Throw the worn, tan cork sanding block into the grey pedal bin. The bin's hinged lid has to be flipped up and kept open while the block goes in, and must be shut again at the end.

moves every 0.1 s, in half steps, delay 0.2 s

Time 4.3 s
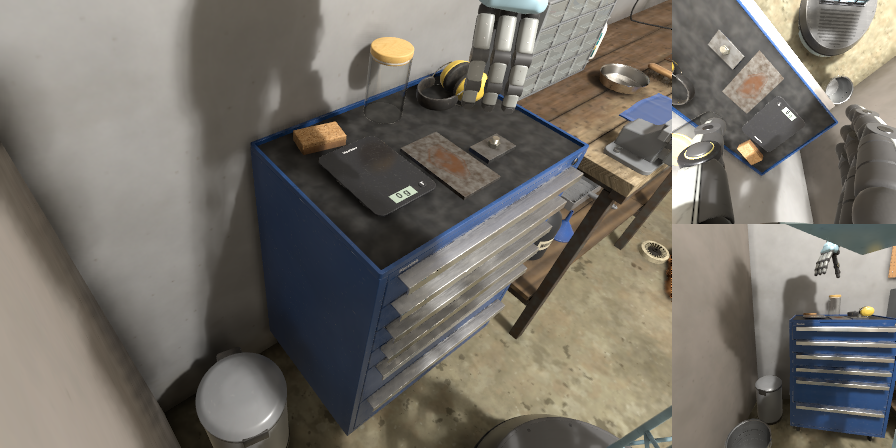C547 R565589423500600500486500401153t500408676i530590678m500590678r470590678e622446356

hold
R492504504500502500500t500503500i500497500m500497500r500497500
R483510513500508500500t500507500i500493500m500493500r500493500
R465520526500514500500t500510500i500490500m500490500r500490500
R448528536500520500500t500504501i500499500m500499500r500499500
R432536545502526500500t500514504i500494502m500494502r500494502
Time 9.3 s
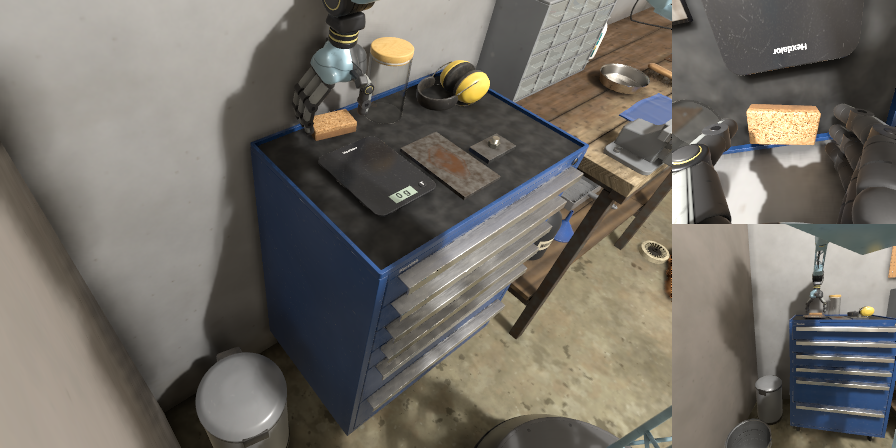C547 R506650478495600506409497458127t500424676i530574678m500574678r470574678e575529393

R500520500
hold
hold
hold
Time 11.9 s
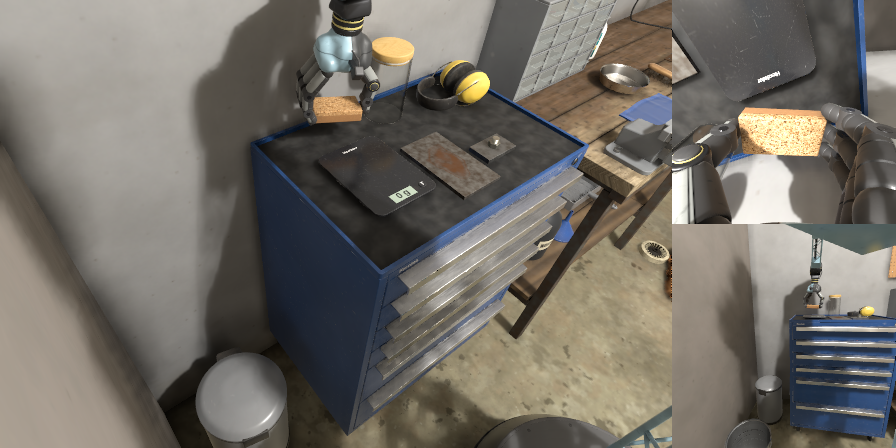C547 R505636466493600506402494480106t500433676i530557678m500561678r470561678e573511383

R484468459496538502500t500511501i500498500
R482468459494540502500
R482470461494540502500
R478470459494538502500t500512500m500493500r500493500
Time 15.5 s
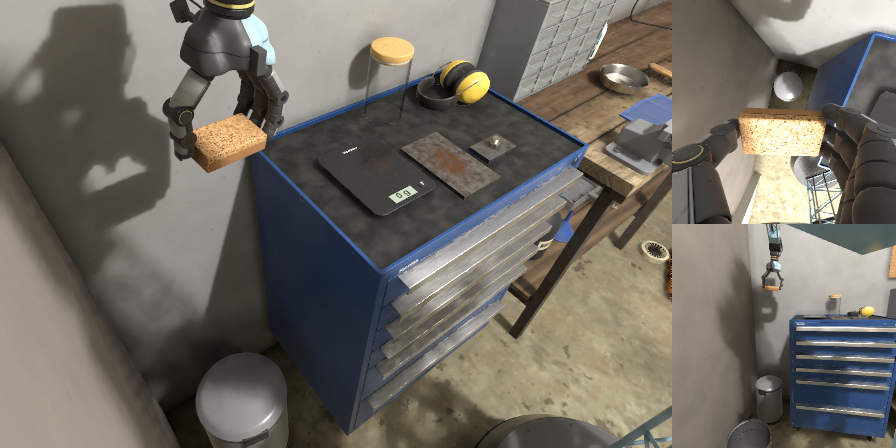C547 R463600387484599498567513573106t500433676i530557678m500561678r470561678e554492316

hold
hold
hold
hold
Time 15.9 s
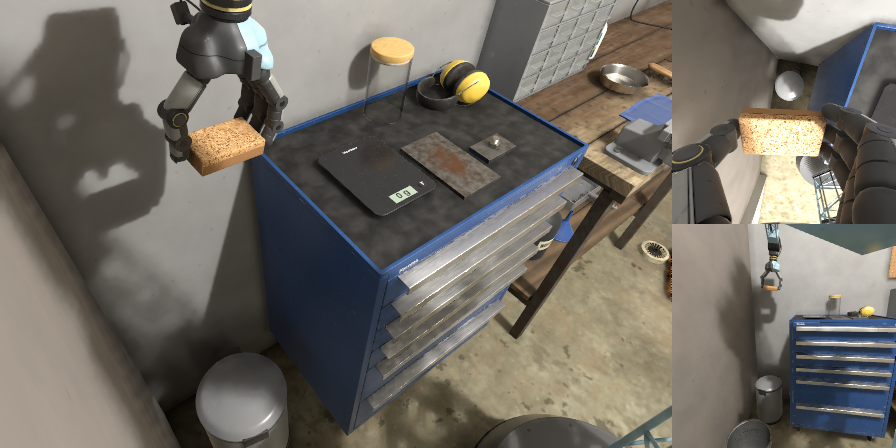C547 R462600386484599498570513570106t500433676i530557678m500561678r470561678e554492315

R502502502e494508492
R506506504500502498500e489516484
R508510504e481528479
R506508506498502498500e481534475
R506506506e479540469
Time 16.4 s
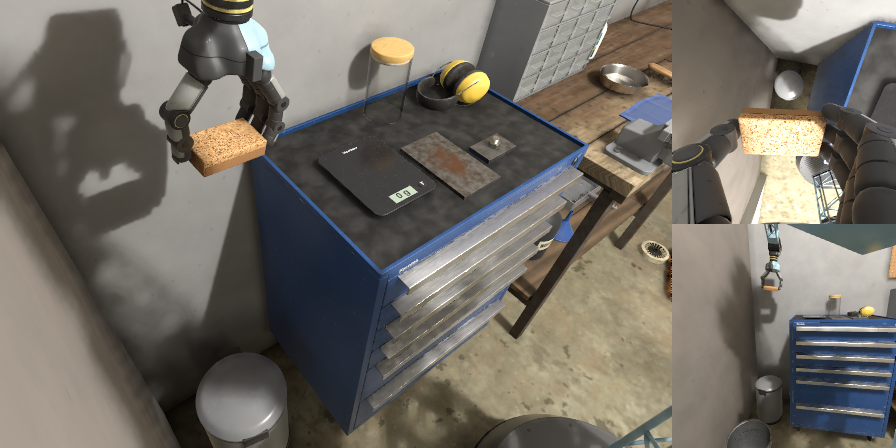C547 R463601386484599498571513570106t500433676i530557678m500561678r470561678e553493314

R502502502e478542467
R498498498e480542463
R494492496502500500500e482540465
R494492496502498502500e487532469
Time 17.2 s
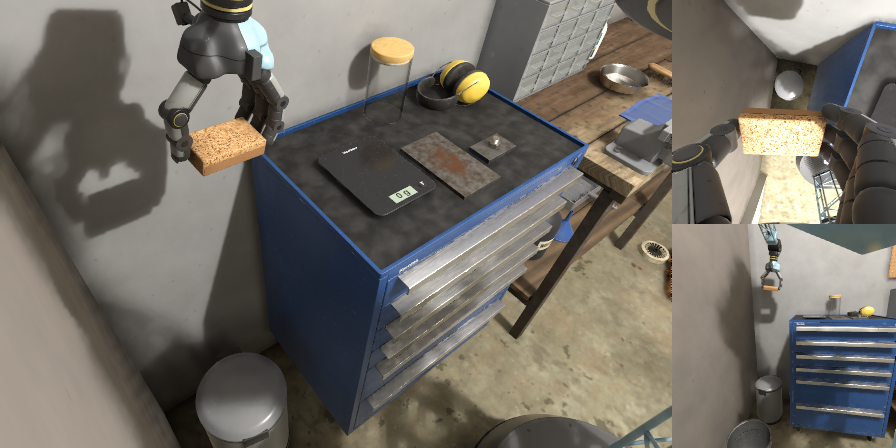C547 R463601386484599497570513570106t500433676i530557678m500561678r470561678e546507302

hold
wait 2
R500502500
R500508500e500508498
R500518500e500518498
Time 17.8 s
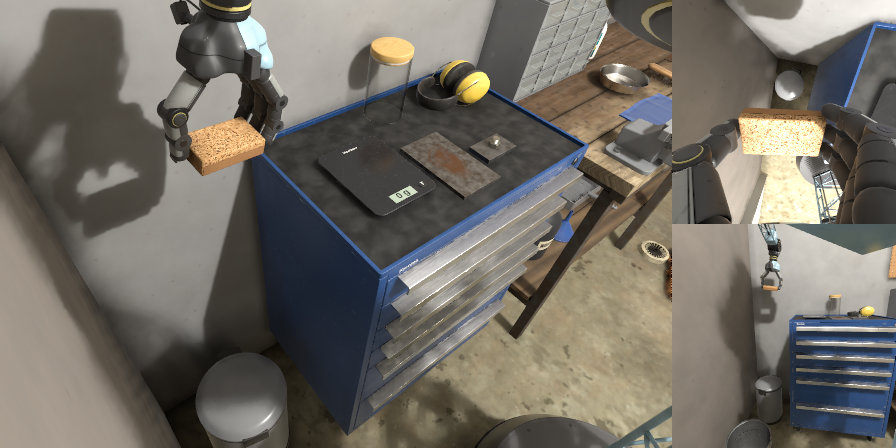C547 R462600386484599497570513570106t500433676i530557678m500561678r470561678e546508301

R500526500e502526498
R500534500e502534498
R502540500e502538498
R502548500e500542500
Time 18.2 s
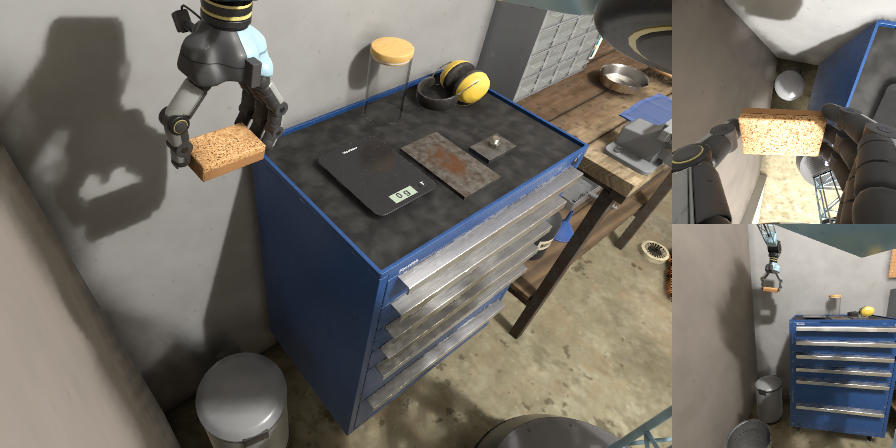C547 R462604386484599497570513570106t500433676i530557678m500561678r470561678e546512301

R500548500e500542500
R500542500e500540500
R500538500e500540498
R500538500e500540498
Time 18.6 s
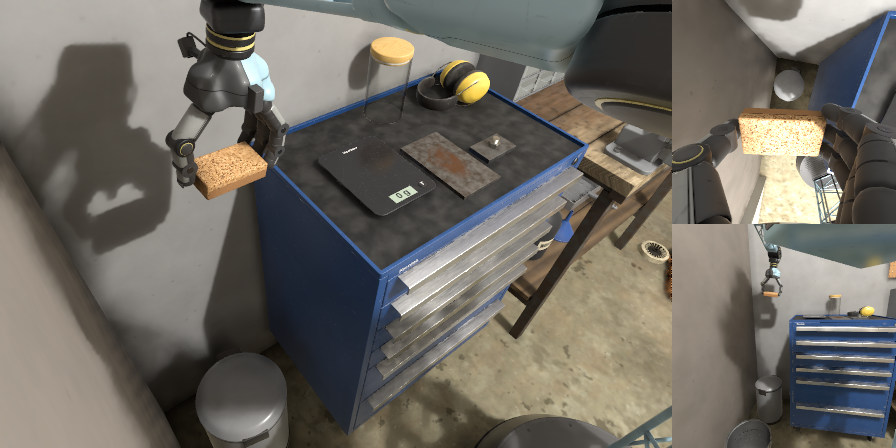C547 R462613386484599497570513570106t500433676i530557678m500561678r470561678e545520301

R500538500e500538500
R500538500e502536500
R500536500e502538500
R500540500e500542500
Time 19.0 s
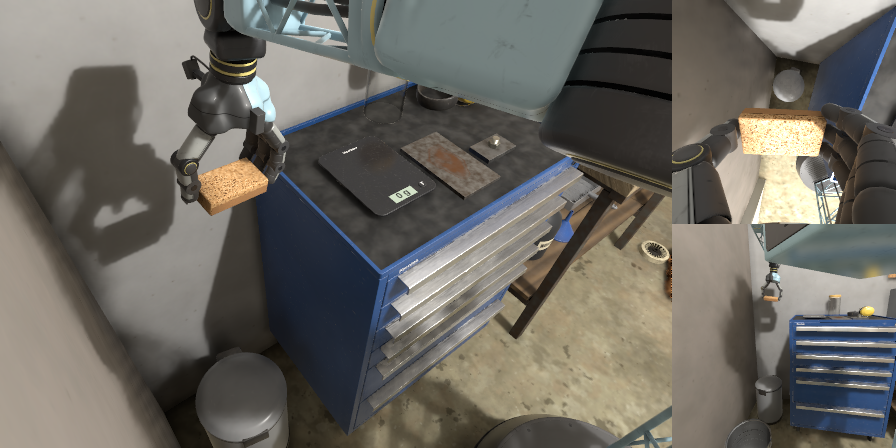C547 R462621386484599497570513570106t500433676i530557678m500561678r470561678e545528301

R500540502e500540498
R502534502e502534498
R502534500e502534498
R500538500e502538498
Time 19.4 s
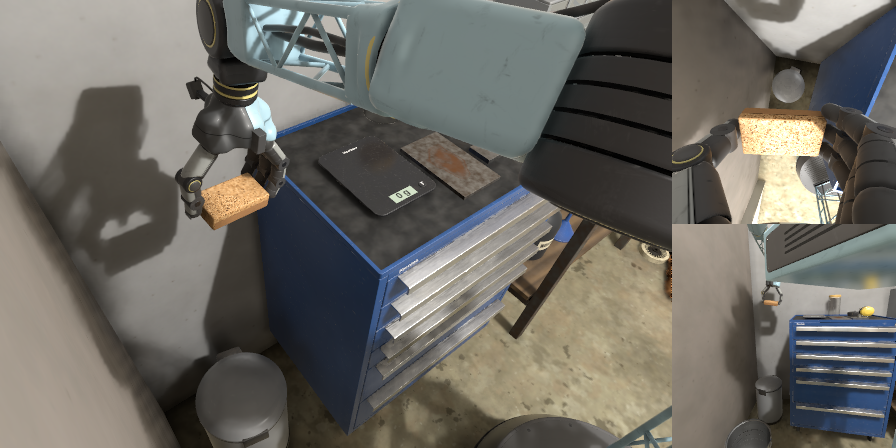C547 R462630386484599497570513570106t500433676i530557678m500561678r470561678e545536301

R498540500e500540500
R500536500e502536500
R502536500e502538498
R500538500e502540498
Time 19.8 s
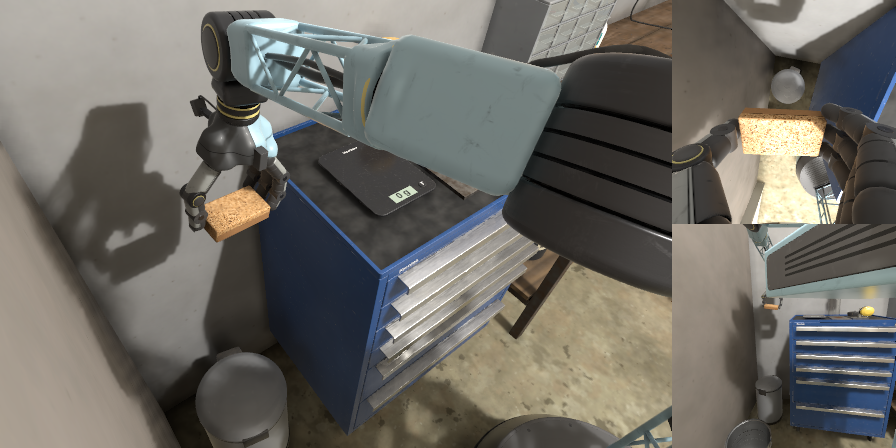C547 R462637386484599498570513570106t500433676i530557678m500561678r470561678e545544301

R500540500e500540498
R500538500e502536500
R502538500e502538500
R500544500e500544500
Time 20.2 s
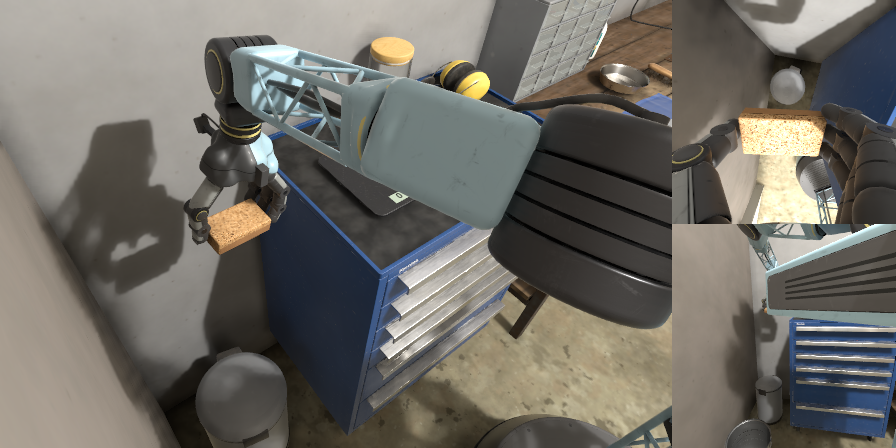C547 R462645386484599497570513570106t500433676i530557678m500561678r470561678e545552301

R500542500e500544498
R500542500e500542498
R500538500e502538500
R500540500e502540500
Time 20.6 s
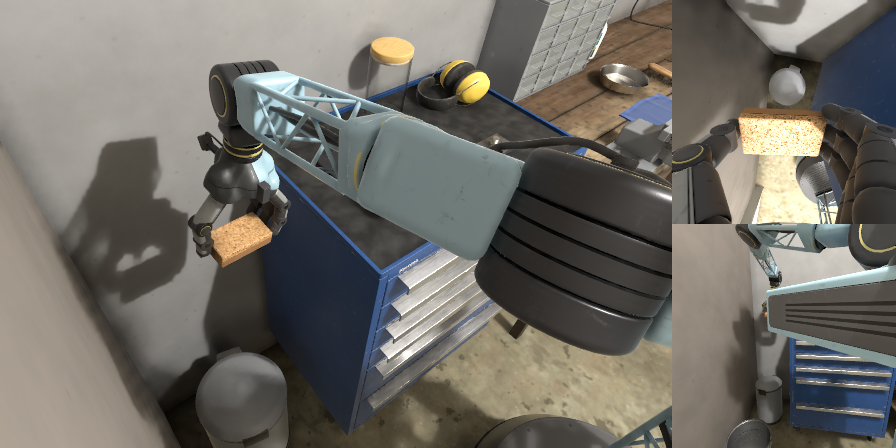C547 R462654386484599497570513570106t500433676i530557678m500561678r470561678e545560301

R500542500e502542498
R502542500e500544498
R500542500e500542498
R500538502e500540500
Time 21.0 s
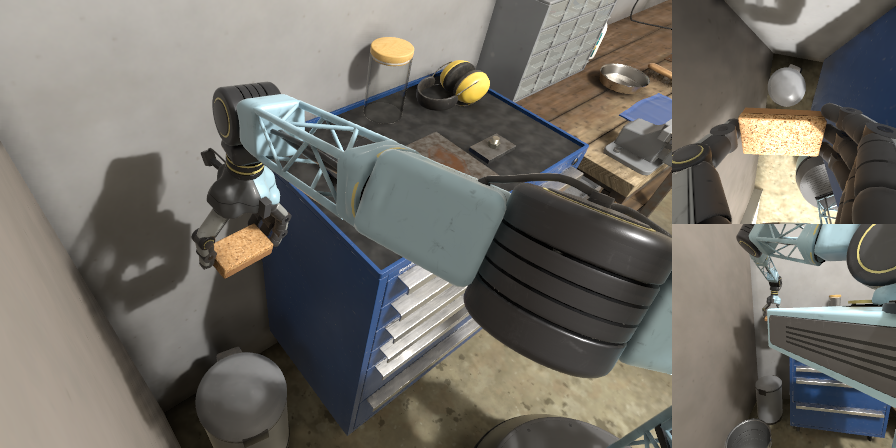C547 R462662386484599497570513570106t500433676i530557678m500561678r470561678e546569301

R500538500e500538500
R500536500e502536500
R500536500e502536498
R500530500e502534498
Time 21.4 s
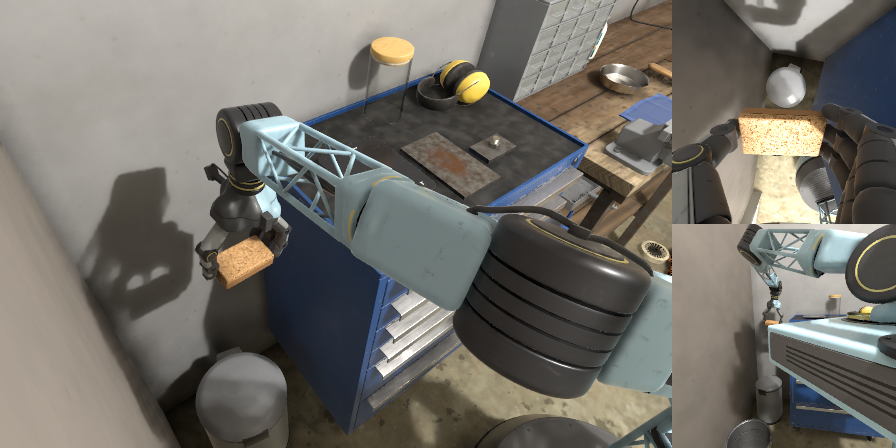C547 R462670386484599497570513570106t500433676i530557678m500561678r470561678e545577301

R500522500e502530498
R500512500e504518498
hold
hold
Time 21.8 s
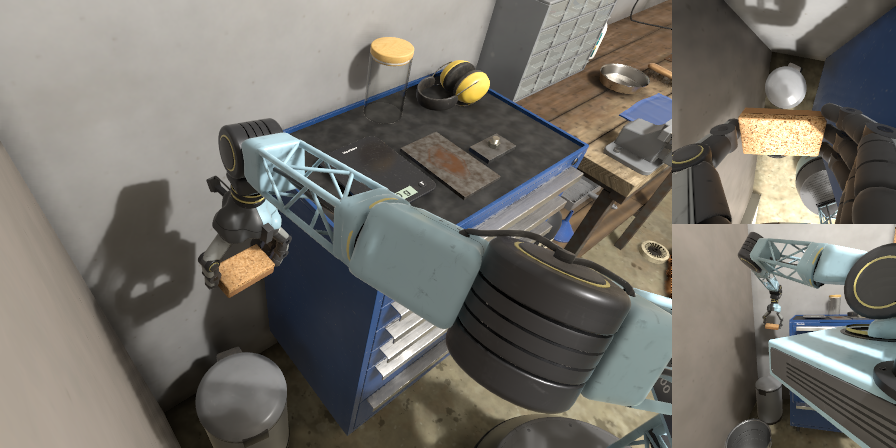C547 R462677386484599497570513570106t500433676i530557678m500561678r470561678e546584301

hold
hold
hold
hold
R500506500e500506498
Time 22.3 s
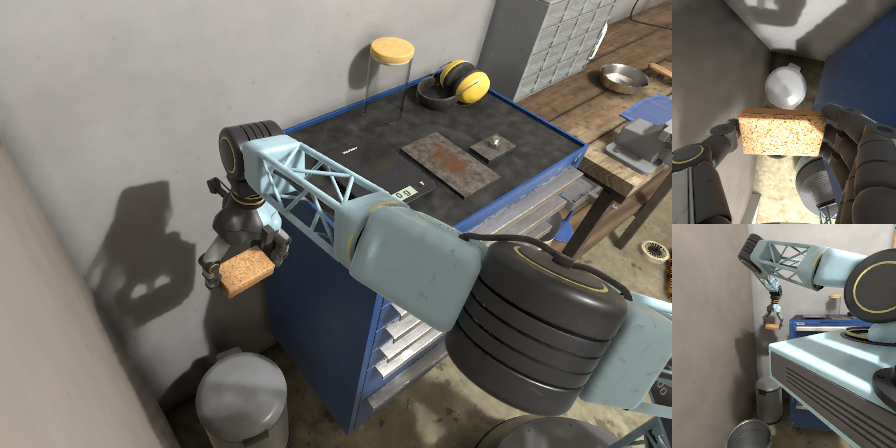C547 R462677386484599498570513570106t500433676i530557678m500561678r470561678e546585301

R500514500e500514498
R500524500e500522500
R500530500e502530500
R500538500e502538500
R500544500e500544498
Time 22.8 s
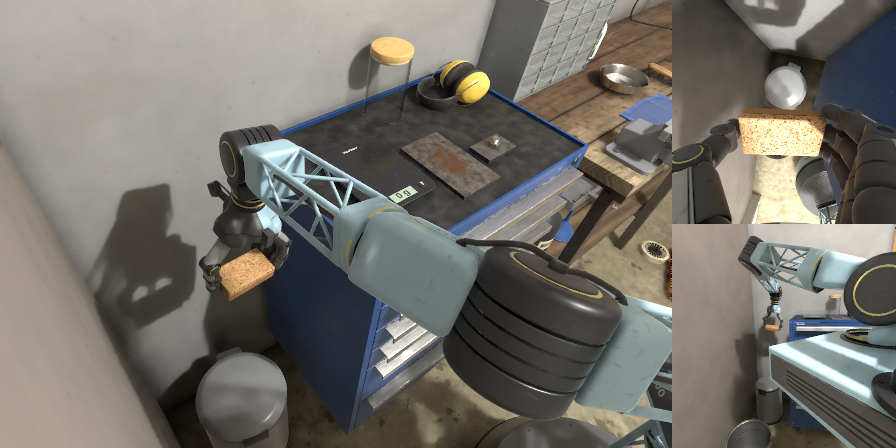C547 R462680386484599497570513570106t500433676i530557678m500561678r470561678e546588301

R500552500e498544498
R502544500e500538500
R502544500e502540500
R500542502e502544500
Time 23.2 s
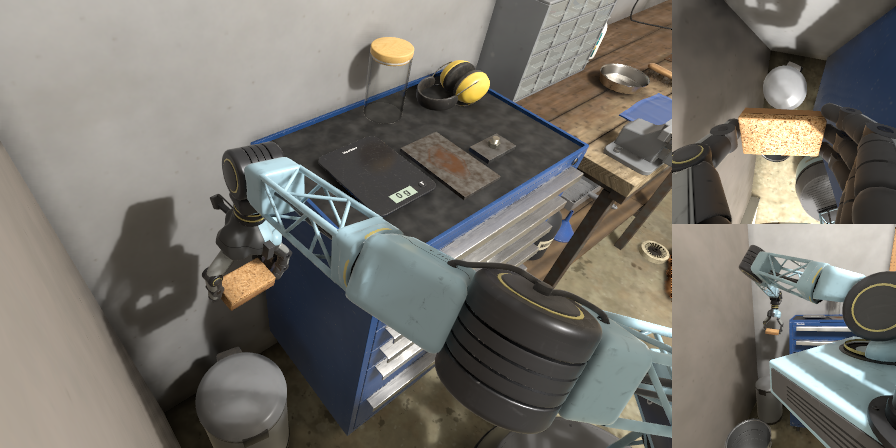C547 R462689386484599497570513570106t500433676i530557678m500561678r470561678e545596301

R500546502e500546498
R500538500e500540498
R500534500e502536498
R500536500e502536500
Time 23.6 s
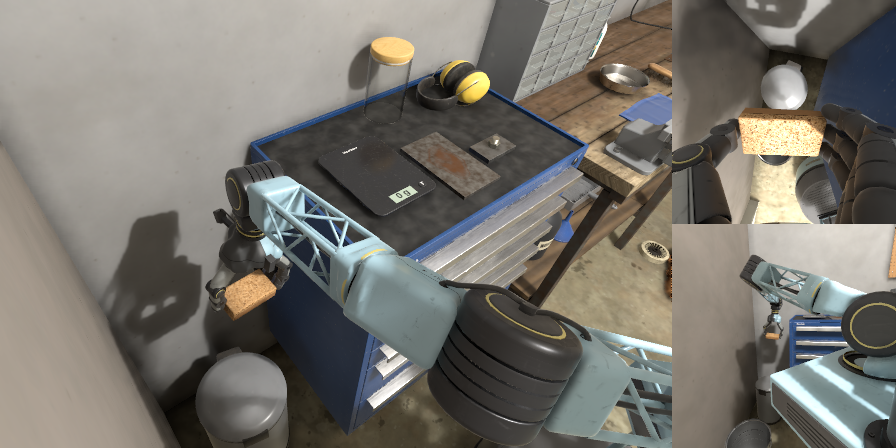C547 R462698386484599497570513570106t500433676i530557678m500561678r470561678e545605301

R500542500e500540500
R500538500e500538498
R500534500e500534498
R500532500e502532500
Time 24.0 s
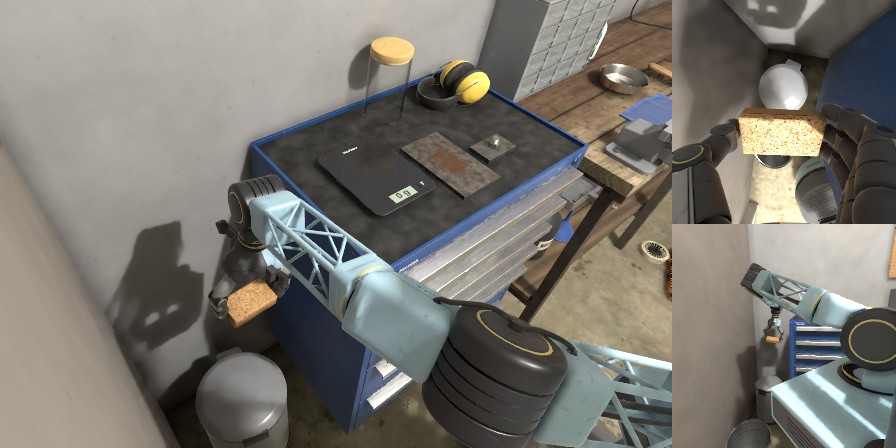C547 R462706386484599497570513570106t500433676i530557678m500561678r470561678e545613301

R500536500e502536500
R500540500e502540498
R502540500e500540498
R500538500e502538498
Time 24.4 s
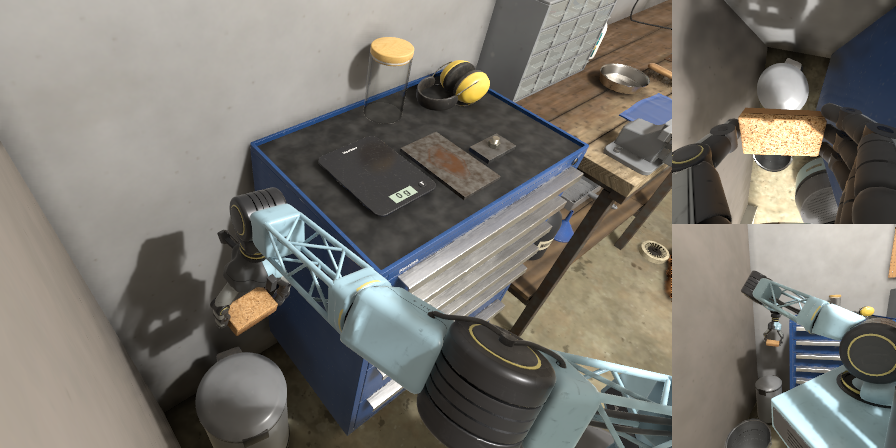C547 R462713386484599497570513570106t500433676i530557678m500561678r470561678e545620301

R500536500e502538500
R500540500e502542500
R500546500e500546498
R500544500e500542498
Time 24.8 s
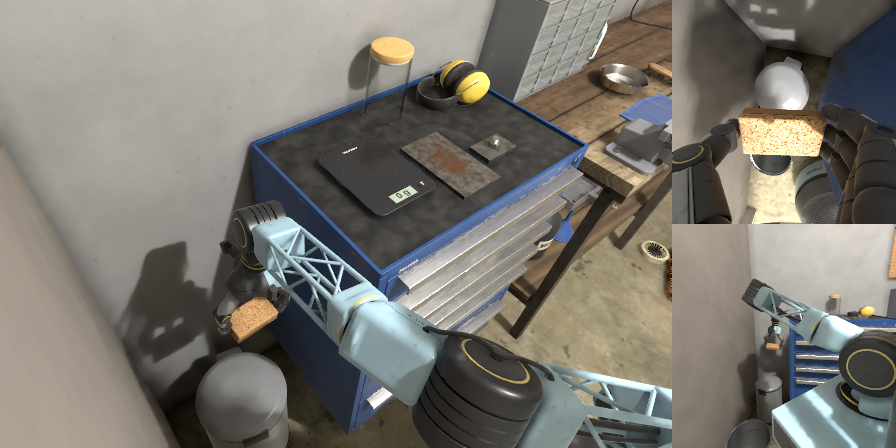C547 R462721386484599498570513570106t500433676i530557678m500561678r470561678e546628301

R500536500e500536498
R500530500e502532500
R500536500e502536500
R500542500e502540500
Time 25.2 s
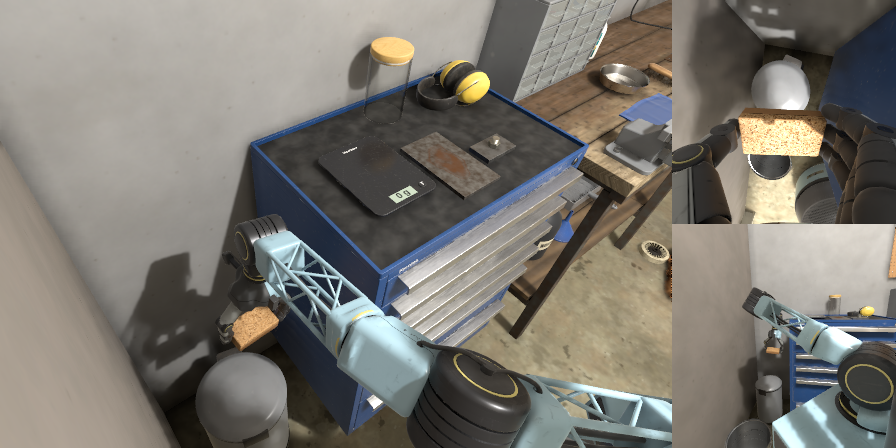C547 R462730386484599497570513570106t500433676i530557678m500561678r470561678e545637301

R500542502e500542498
R500534502e500538498
R502534500e502534498
R500538500e502536498
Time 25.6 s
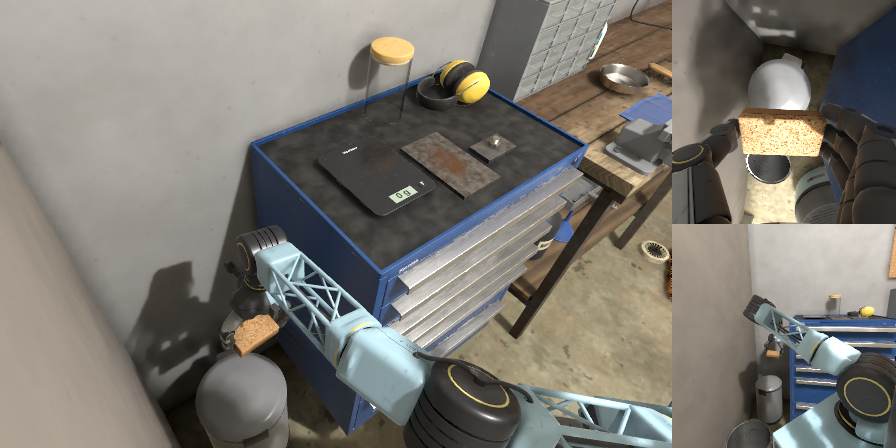C547 R462738386484599497570513570106t500433676i530557678m500561678r470561678e545644301

R500536500e502536498
R500536500e502536500
R502538500e502540498
R500538500e502540498
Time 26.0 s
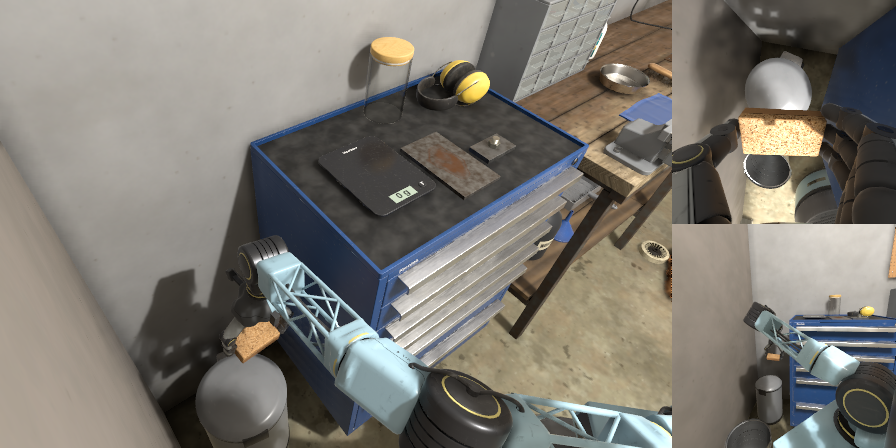C547 R462745386484599498570513570106t500433676i530557678m500561678r470561678e545652301

R500530500e502536498
R500520500e502528498
R500512500e502518498
hold
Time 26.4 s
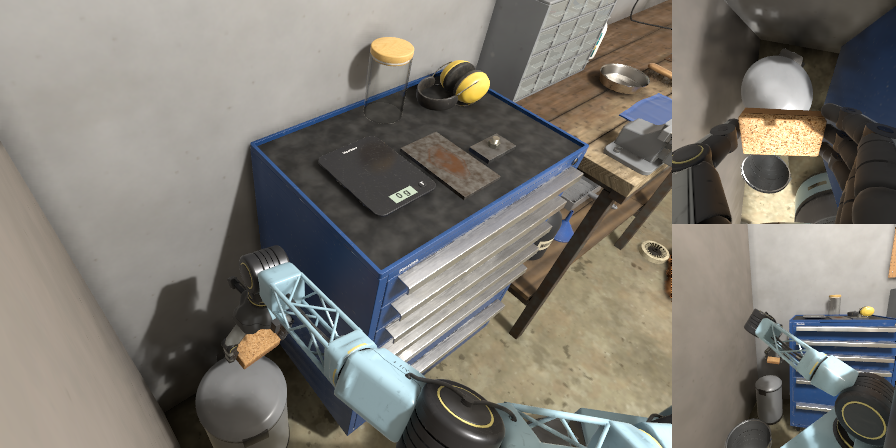C547 R462752386484599497570513570106t500433676i530557678m500561678r470561678e546660301

hold
hold
R500502500
hold
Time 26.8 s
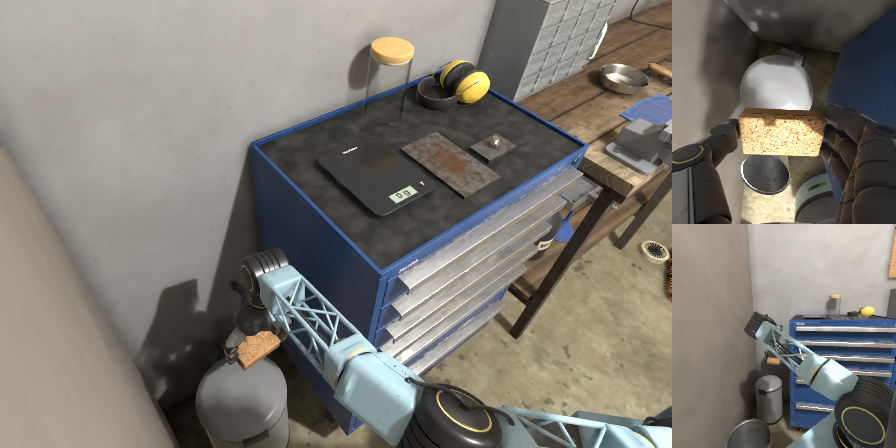C547 R462754386484599498570513570106t500433676i530557678m500561678r470561678e546662301

R498504504502500500500
R493514512504504502500
R485530525506510504500
R474550541510516504500
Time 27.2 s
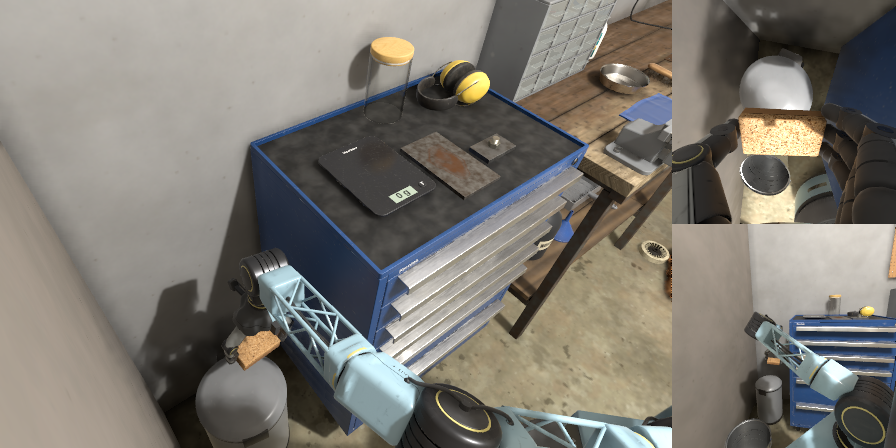C547 R462754387484599498570513570106t500433676i530557678m500561678r470561678e546662301

R466564554514520505500
R459576564516524507500
R455580568518526507500e477590525
R455584570518526507500e477602529
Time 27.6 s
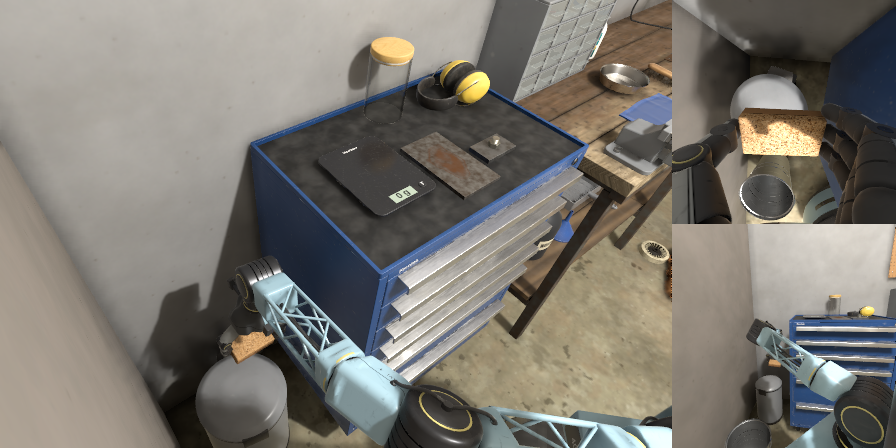C547 R456765396482598508578510562106t500433676i530557678m500561678r470561678e543670304

R455584568520526507500
R455582570520526509500
R453584568520526509500
R457588564518524509500
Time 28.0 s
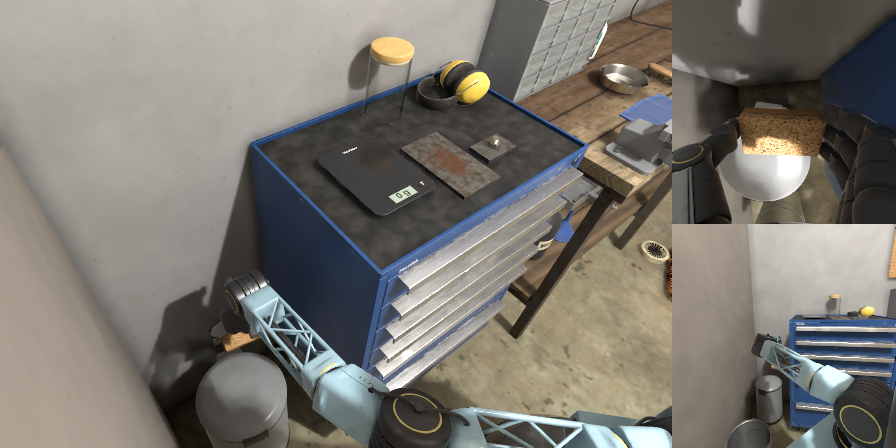C547 R447782410481595523588506547106t500433676i530557678m500561678r470561678e538690311

R464590554516520507500
R476588539510514506500
R485584523508508506500
R494580510504504504500e511566520
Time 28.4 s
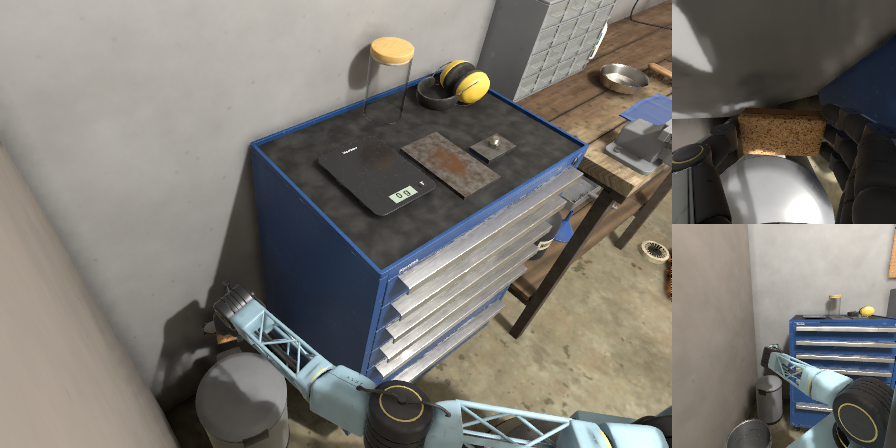C547 R439799422483591537594504533106t500433676i530557678m500561678r470561678e538710323

R504572496e506550500
R516550489
R521522481
R525496479
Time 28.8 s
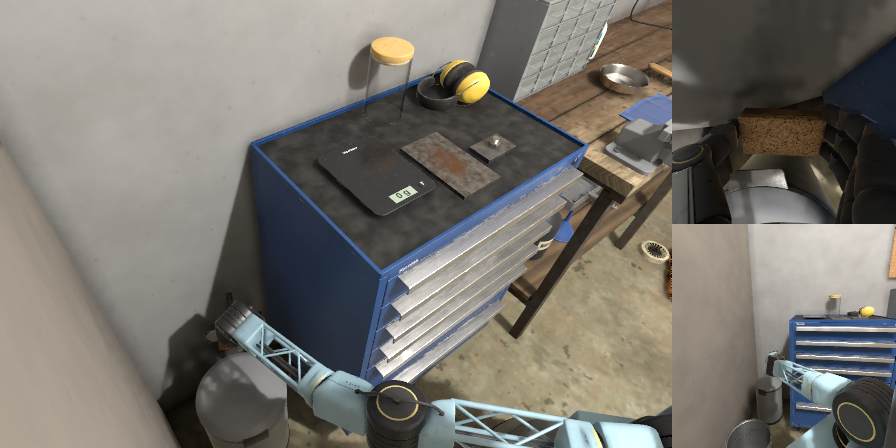C547 R439815424482590539595505531106t500433676i530557678m500561678r470561678e540724329

R521474483
R510456490
R502442496498498498500
R498426492494494496500
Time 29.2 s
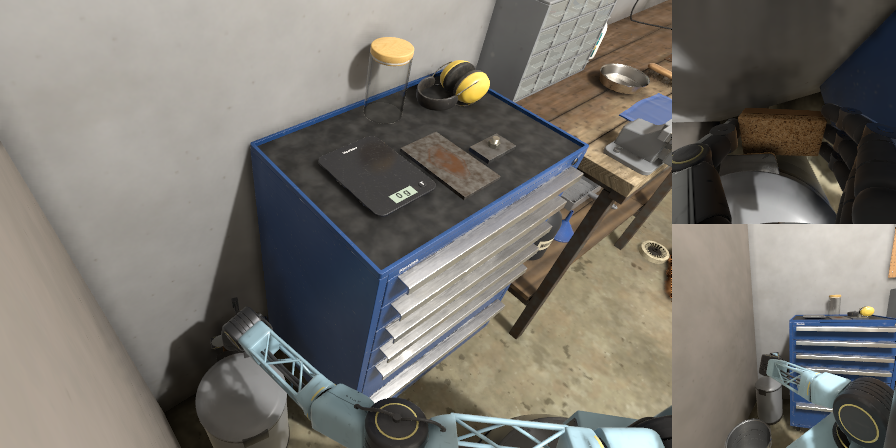C547 R443813420481590539595506531106t500433676i530557678m500561678r470561678e538720319

R499408486490492494500e498436500
R499398474486488495500
R498394466484486495500
R498392456480484493500e506424502
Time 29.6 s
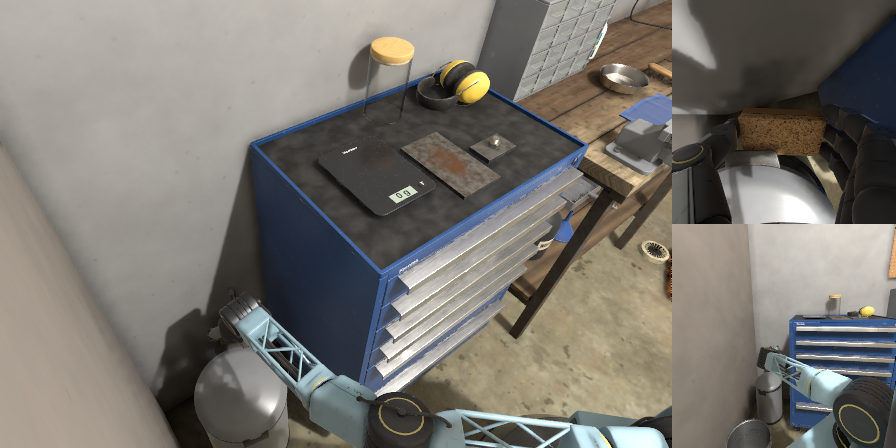C547 R443798418482592534594505535106t500433676i530557678m500561678r470561678e538710317

R499400446478482493500
R501410436478480493500
R501416426478478495500
R500424418476478495500
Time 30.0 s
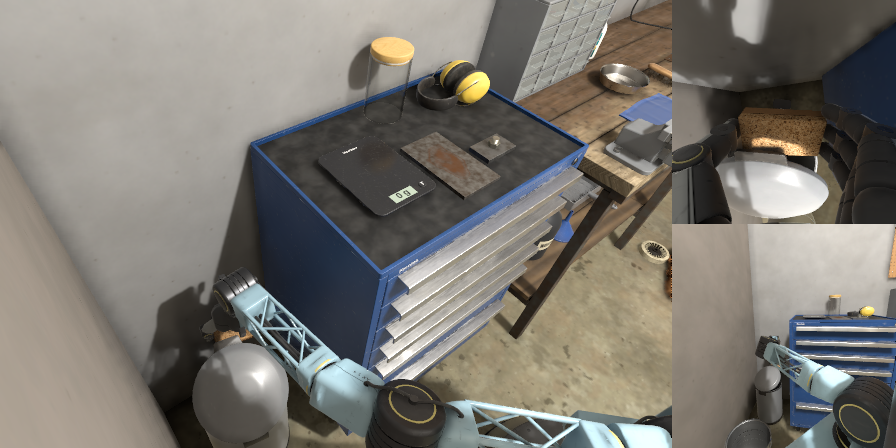C547 R443777408482596520589507545106t500433676i530557678m500561678r470561678e538694316

R502432412474478495500
R502446404472476495500e510456494
R499462402472476497500e508468492
R500488412472476501500
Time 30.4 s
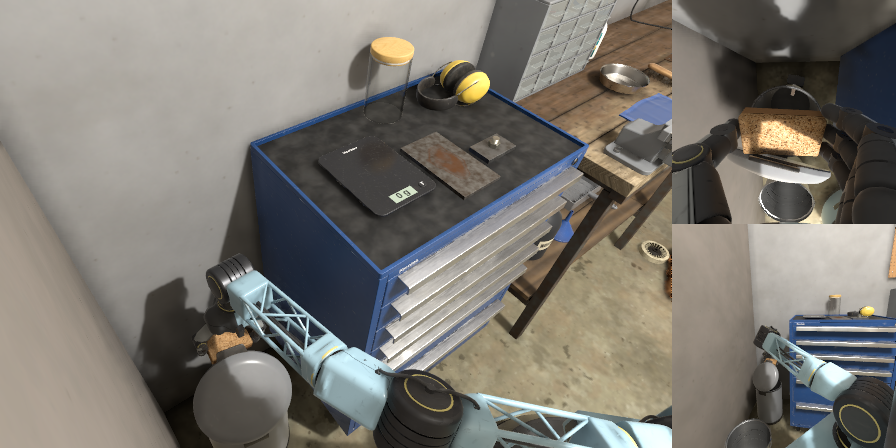C547 R444762391484599502581512557106t500433676i530557678m500561678r470561678e540680314

R505512434474476507500
R508544468477478513500
R510560496481484515500
R508558510485488515500
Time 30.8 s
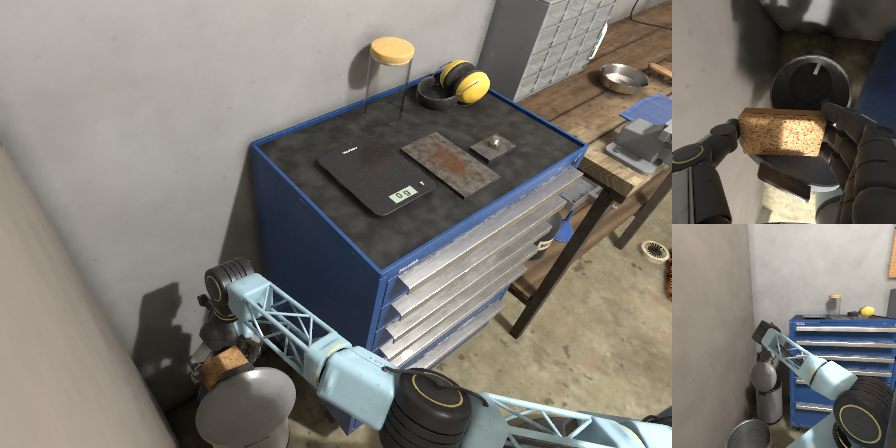C547 R444761374482597482570525567106t500433676i530557678m500561678r470561678e542674312

R506542508490492510500e499514518
R502520504
hold
hold
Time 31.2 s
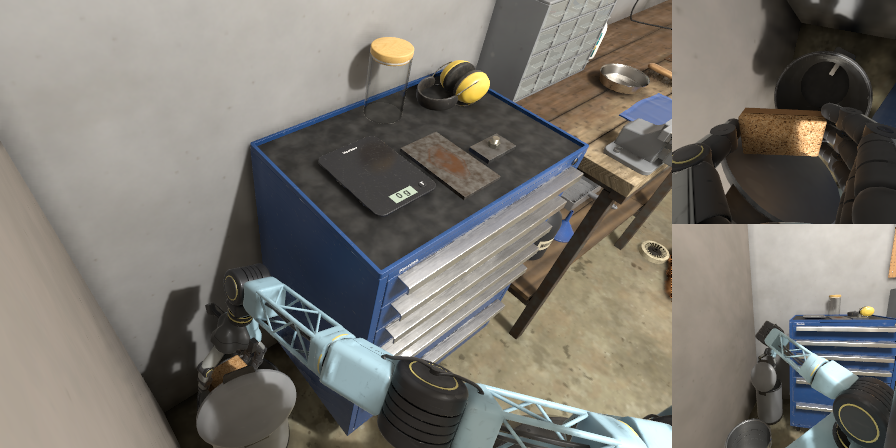C547 R445771375476593471562537569106t500433676i530557678m500561678r470561678e542675317

R502498500500500500500
hold
hold
R500500500t500507501i500499500m500495501r500495501
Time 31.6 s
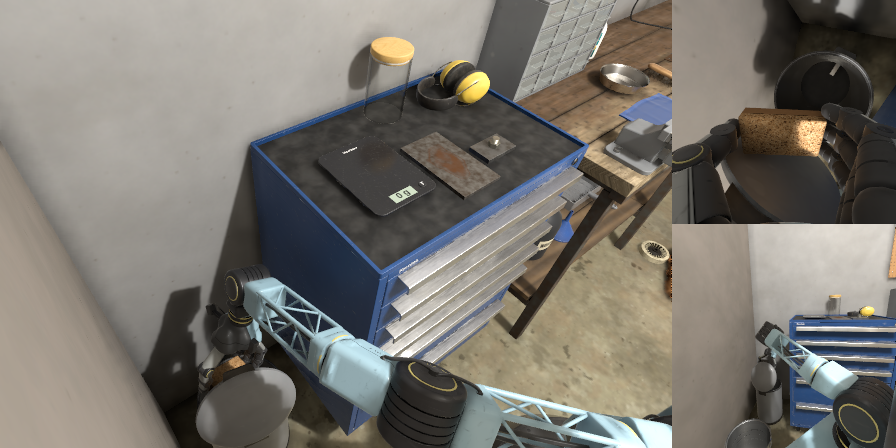C547 R445771375476593471561538569106t500433676i530557678m500561678r470561678e542676317

Rt500502500m500499500r500499500
Rt500499500i500501500m500501500r500501500
hold
Rt500499500i500501500m500501500r500501500
Rt500499500i500502500m500501500r500501500
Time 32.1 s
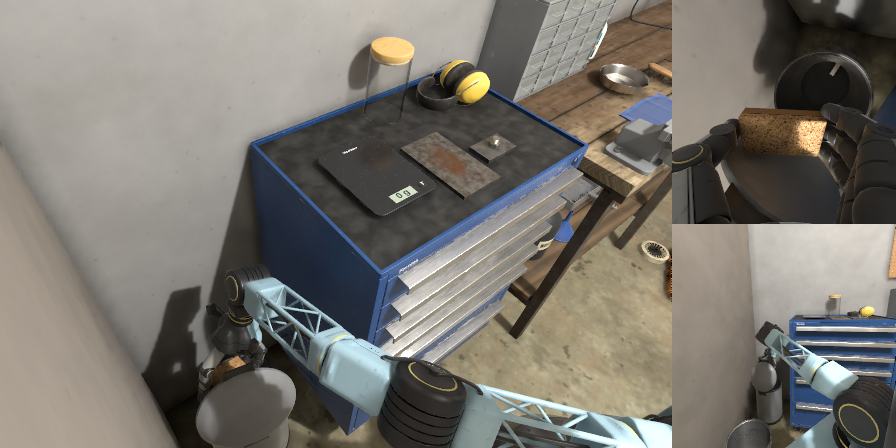C547 R445771375476593471561537569108t500432676i530558678m500562678r470562678e542676317

Rt500496500i500505500m500504500r500504500
Rt500494500i500510500m500507500r500507500
Rt500493500i500513500m500509500r500509500
Rm500507500r500507500
